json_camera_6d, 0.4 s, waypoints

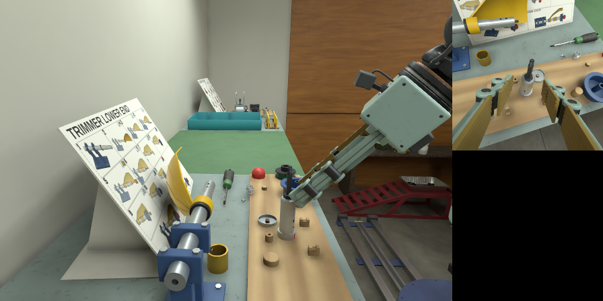R 157 69 545, -56 65 50, 46 -25 85, 59. Base. Camera 347, -1 -96 -28
{"arm": {"position": [0.157, 0.069, 0.545], "rotation": [-0.683, -0.713, 0.159, 0.463, -0.255, 0.849], "gripper": 0.059}, "base": [0.000, 0.000, 0.000]}

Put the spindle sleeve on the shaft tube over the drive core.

{"arm": {"position": [0.135, 0.098, 0.567], "rotation": [-0.693, -0.707, 0.142, 0.442, -0.261, 0.858], "gripper": 0.051}, "base": [0.000, 0.000, 0.000]}
